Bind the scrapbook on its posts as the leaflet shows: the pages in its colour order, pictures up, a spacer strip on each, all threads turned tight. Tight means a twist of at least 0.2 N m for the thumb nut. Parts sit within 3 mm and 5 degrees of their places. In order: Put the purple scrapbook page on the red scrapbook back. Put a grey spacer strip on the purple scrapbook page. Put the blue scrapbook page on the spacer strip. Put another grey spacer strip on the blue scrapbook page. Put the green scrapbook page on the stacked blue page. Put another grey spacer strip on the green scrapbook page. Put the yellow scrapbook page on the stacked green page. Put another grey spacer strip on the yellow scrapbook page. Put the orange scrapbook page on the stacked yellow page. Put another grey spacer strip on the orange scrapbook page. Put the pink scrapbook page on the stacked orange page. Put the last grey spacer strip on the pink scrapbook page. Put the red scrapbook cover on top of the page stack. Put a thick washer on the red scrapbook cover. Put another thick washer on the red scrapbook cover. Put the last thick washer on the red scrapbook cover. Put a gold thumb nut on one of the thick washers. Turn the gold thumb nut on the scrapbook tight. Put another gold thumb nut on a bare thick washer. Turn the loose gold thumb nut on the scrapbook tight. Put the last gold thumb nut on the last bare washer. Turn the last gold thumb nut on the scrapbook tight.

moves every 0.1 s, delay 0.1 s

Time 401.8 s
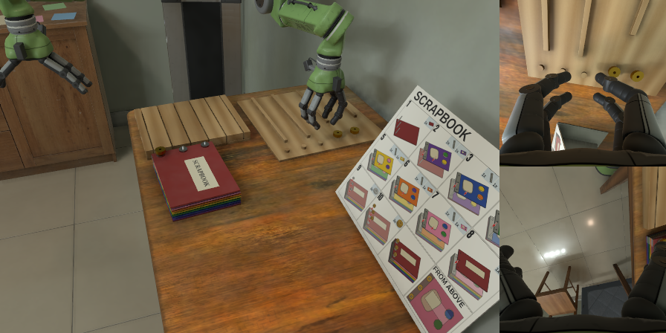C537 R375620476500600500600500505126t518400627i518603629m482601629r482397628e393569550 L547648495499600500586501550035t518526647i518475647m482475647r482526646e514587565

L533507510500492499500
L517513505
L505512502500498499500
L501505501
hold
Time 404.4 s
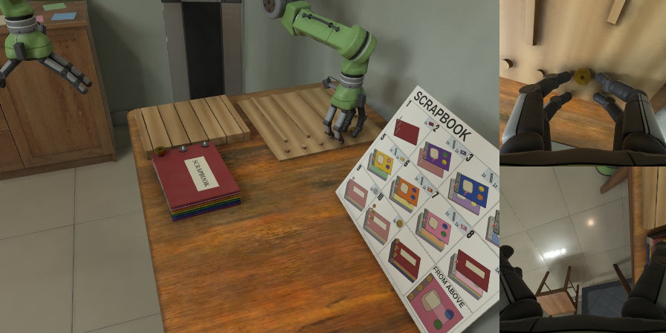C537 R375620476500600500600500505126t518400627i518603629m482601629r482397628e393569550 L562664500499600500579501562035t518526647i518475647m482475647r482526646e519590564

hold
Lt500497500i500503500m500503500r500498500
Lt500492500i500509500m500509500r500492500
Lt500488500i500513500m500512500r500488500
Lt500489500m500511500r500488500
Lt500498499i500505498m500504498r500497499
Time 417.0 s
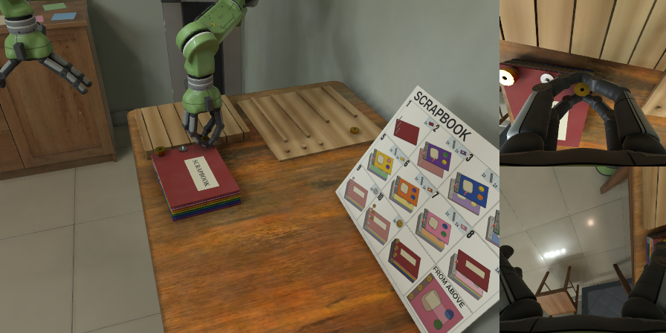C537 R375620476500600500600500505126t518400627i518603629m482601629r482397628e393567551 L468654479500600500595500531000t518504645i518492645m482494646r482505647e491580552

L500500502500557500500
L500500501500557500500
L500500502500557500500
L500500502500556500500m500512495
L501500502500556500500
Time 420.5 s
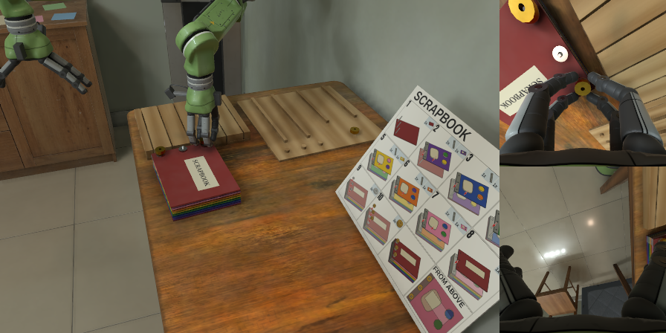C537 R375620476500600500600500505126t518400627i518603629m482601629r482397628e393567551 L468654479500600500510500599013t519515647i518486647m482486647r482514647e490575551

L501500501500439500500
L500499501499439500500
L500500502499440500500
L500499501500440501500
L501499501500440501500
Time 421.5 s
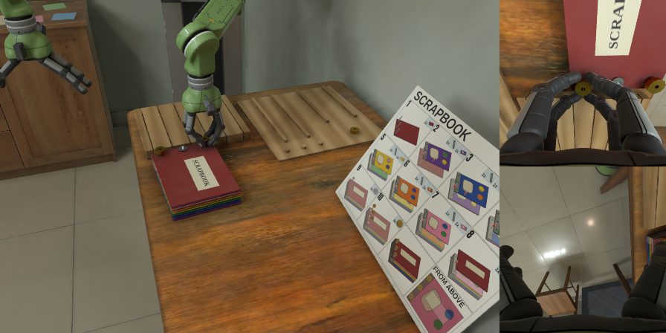C537 R375620476500600500600500505126t518400627i518603629m482601629r482397628e393567551 L468654479500600500407500463003t519509647i518490647m482491647r482510647e490569550

Lt500497500i500503500m500503500r500497500
Lt500497498i500506497m500506497r500494497
L501500501500513500500t500496497i500507496m500507496r500493496
L501500501500536500500t500497498i500505497m500505497r500495497
L501499501499554500500i500506497m500505497r500494497
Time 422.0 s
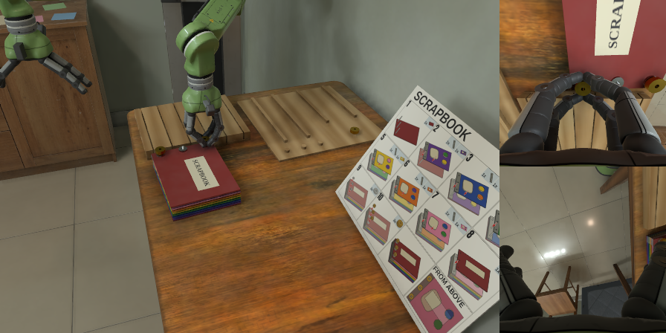C537 R375620476500600500600500505126t518400627i518603629m482601629r482397628e393567551 L468654479500600500403500474000t519506646i518493647m482494646r482507646e490569550

L500499501499560500500t500496499i500507497m500506498r500493497
L500499501500561500500t500495498i500509496m500507497r500491496
L501499501500560500500i500510496m500508497r500490496
L501499501500560500500t500494497i500511495m500510495r500489495
L500500501500561500500i500512495r500488495
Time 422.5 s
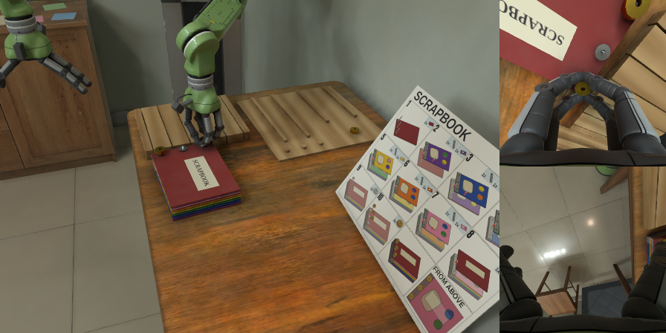C537 R375621476500600500600500505126t518400627i518603629m482601629r482397628e393567551 L468654479500600500440500580000t519506646i518493646m482495646r482507646e490573551

L500500501500561500500m500510495
L501499501500561500500
L501499502500560500500
L501500501500560500500
L501500501500560500500t499494497
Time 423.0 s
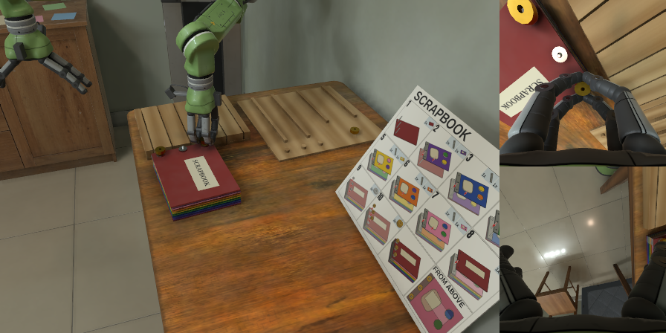C537 R375621476500600500600500505126t518400627i518603629m482601629r482397628e393567551 L468654479500600500533500594000t519505646i518494647m482495646r482506646e490576552

L501500502500561500500
L501500502500561500500
L501500501500561500500
L501500501500560500500
L501500501499560500500
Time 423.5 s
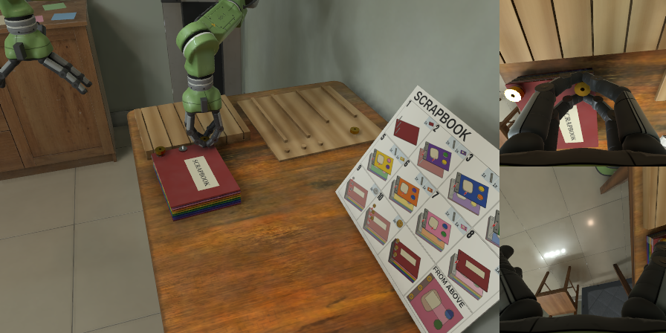C537 R375620476500600500600500505126t518400627i518603629m482601629r482397628e393567551 L468654479500600500600500502000t518505646i518494646m482495646r482506646e491580552

L501500501499561500500
L501500501500561500500
L501500501500560499500
L501500501500560499500
L501500501500560500500
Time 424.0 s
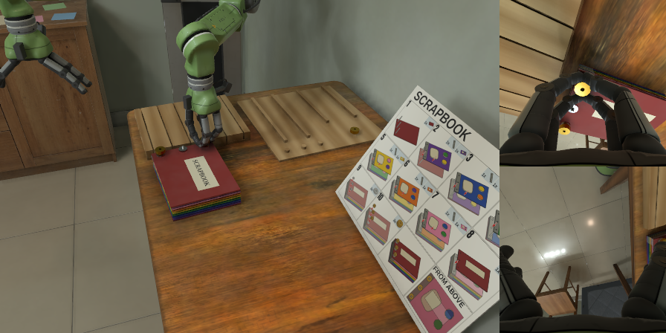C537 R374620476500600500600500505126t518400627i518603629m482601629r482397628e393567551 L468654479500600500557500418000t518505646i518494646m482495646r482506646e491583553

L501500501500560500500
L501500501500560500500t500495498i500510495m500509496r500490496
L501500501500560500500t500500499i500503497m500502498r500497498
L501500501500548500500t500506501i500495500m500494501r500505500
L501500501499524500500t500508501i500492500m500491501r500507500
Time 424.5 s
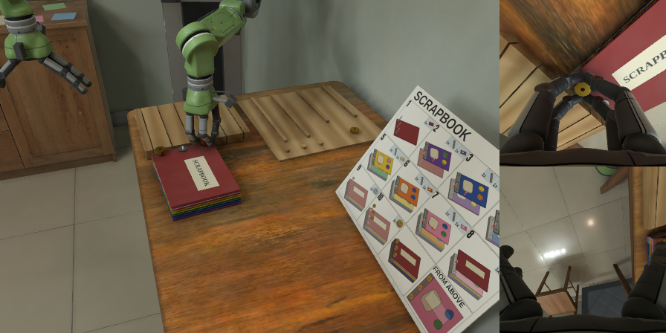C537 R375620476500600500600500505126t518400627i518603629m482601629r482397628e393567551 L468654479500600500454500411000t519506646i518493646m482495646r482507646e491587553

Li500493501
Lm500494501r500505501
L500499501500500500500
L500499501500487500500m500499500
L500499501500463500500
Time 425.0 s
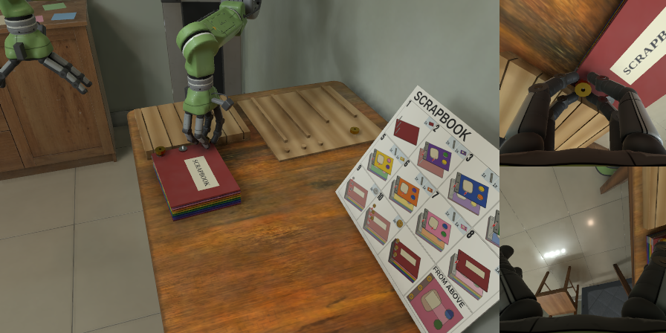C537 R375620476500600500600500505126t518400627i518603629m482601629r482397628e393567551 L468655479500600500445500416011t519514647i518486647m482486647r482514647e491588553

L501499501500446500500
L501500501500441500500
L500499501500440501500
L500499501500440501500
L501499501500439500500
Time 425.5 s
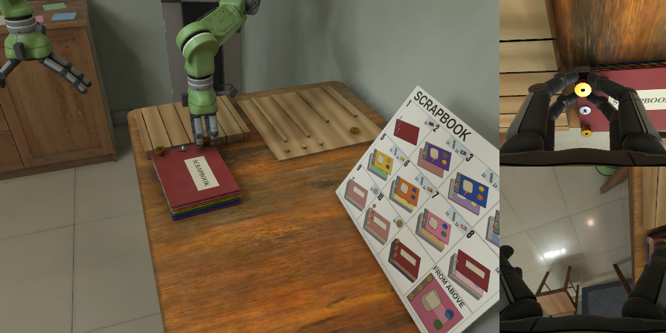C537 R375620476500600500600500505126t518400627i518603629m482601629r482397628e393567551 L468654479500600500539500408012t519514647i518486647m482486647r482514647e491585553

L501499501500439500500
L500499501500440500500
L500500501500440500500
L500499501500440500500
L501499501500440500500
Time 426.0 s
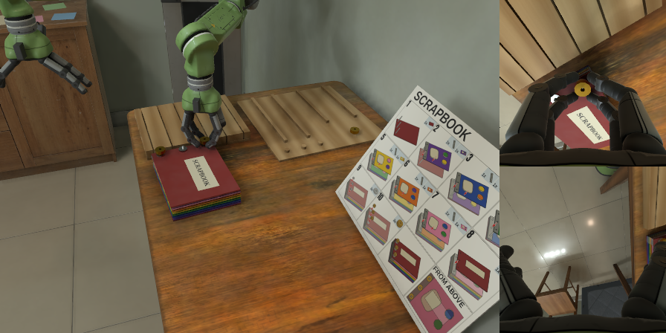C537 R375620476500600500600500505126t518400627i518603629m482601629r482397628e393567551 L468654479500600500600500493012t519514647i518486647m482486647r482514647e491581552

L501499501500440500500
L501499501500440500500
L500499501500440500500
L500499501500439501500
Re500499499 L501499501500439500500e500501499
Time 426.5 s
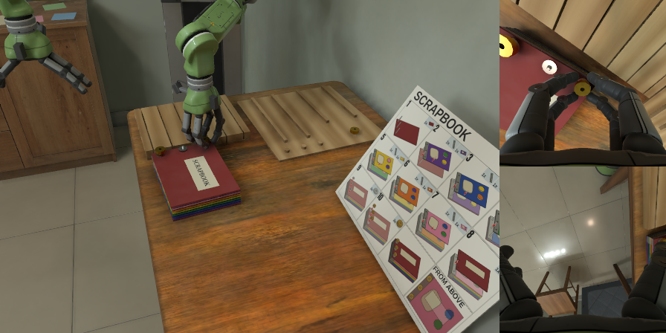C537 R375620476500600500600500505126t518400627i518603629m482601629r482397628e393567551 L468654479500600500552500585012t519514647i518486647m482486647r482514647e490577552

L501499501500439500500
L501500501500440500500
L501499500500440500500
L500499501500440500500
L500499501500440500500
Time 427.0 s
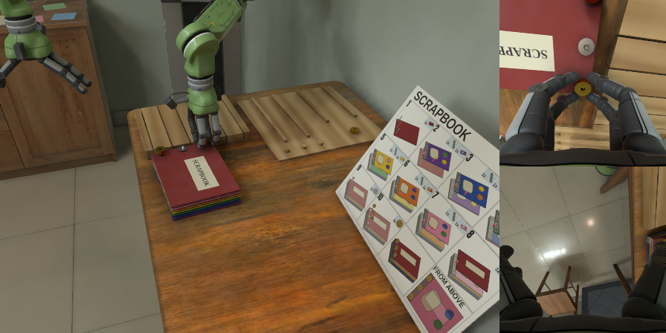C537 R375620476500600500600500505126t518400627i518603629m482601629r482397628e393567551 L468654479500600501447499585012t519514647i518486647m482486647r482514647e490575551

L500499501500440500500
L501499501500440499500
L501499501500439499500t500495500i500505500m500505500r500495500
L501499501500439500500
L500499501499453500500t500495500i500505500m500505500r500494500
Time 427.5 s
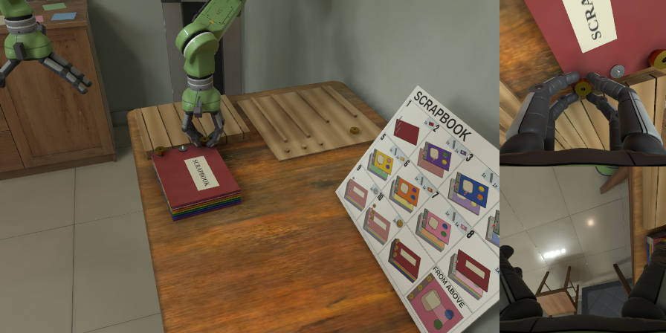C537 R375620476500600500600500505126t518400627i518603629m482601629r482397628e393567551 L468654479500600500402500481005t519510647i518489647m482488647r482511647e490569550

L501500502500476500500t500495500i500505500m500506500r500494500
Lt500495500i500505500m500505500r500494500
Lt500498499i500502499m500502499r500498499
Lt500495498i500507497m500506497r500493497
L500499501500513500500t500497498i500505497m500505497r500494497
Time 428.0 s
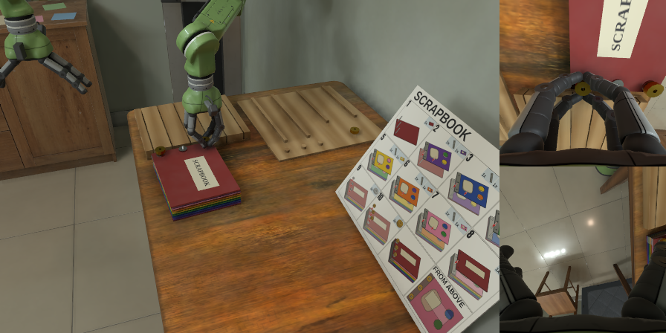C537 R375620476500600500600500505126t518400627i518603629m482601629r482397628e393567551 L468654479500600500408500460000t519507647i518493647m482493647r482507647e490569550

L500499501500537500500t500496498i500506498m500505498
L501499501500554500500t500495498i500507497m500506498r500493497
L501499501499560500500i500508496m500507497r500492496
L500499501499561500500t500494498i500510496m500508497r500490496
L500499501500561500500t500493497m500509496r500489495
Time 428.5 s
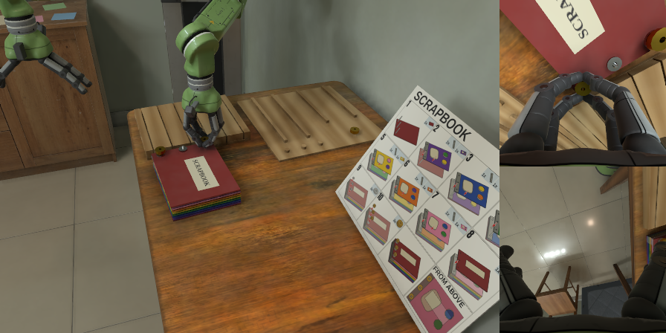C537 R375620476500600500600500505126t518400627i518603629m482601629r482397628e393567551 L468654479500600500407500537000t519505646i518493646m482494646r482507647e490572550

L501499501500560501500i500512495m500510496r500488495
L501500501500560501500t500493496m500511495r500488494
L501500501500560500500i500513494
L500499501500560500500
L500499501500561500500
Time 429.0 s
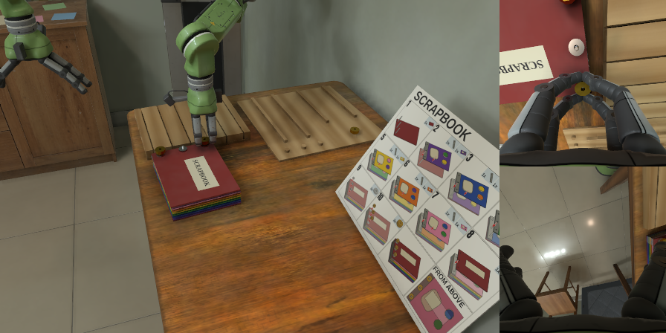C537 R375620476500600500600500505126t518400627i518603629m482601629r482397628e393567551 L468654479500600500490500599000t519505646i518493646m482495646r482506646e490575551

L501499501500561500500
L501499502500561500500
L501500501500560500500
L501500501500560500500
L501499501500560500500
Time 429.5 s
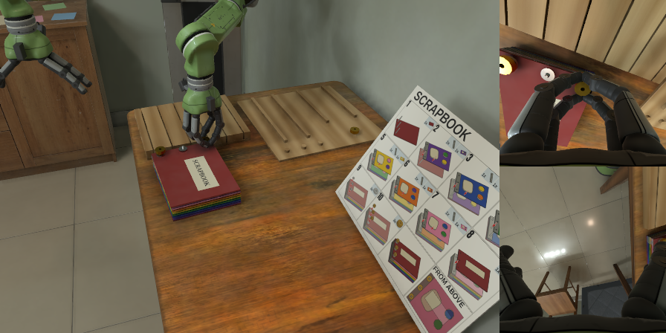C537 R374620476500600500600500505126t518400627i518603629m482601629r482397628e393567551 L468654479500600500584500554000t519505646i518493646m482495646r482506646e491579552

L501499501500561500500
L501500501500561500500
L500500501500561500500
L501499501500561500500
L501499501500560500500
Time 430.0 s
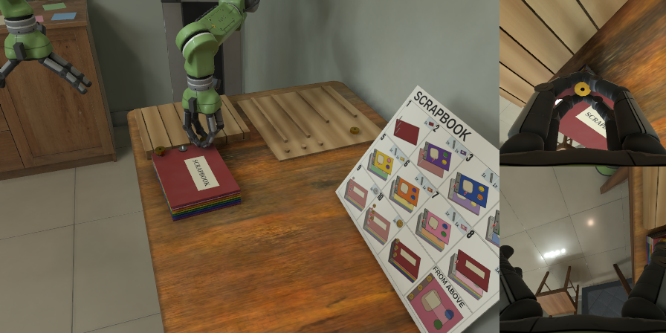C537 R375620476500600500600500505126t518400627i518603629m482601629r482397628e393567551 L468654479500600500586500449000t519505646i518493646m482495646r482506646e491583552

L501500501500560500500
L501500501500560500500
L501499501500560500500
L501499501500561500500t499494497i500511495m500509495r500490495
L501500501500561500500t499500499i500504498m500502498r500497498
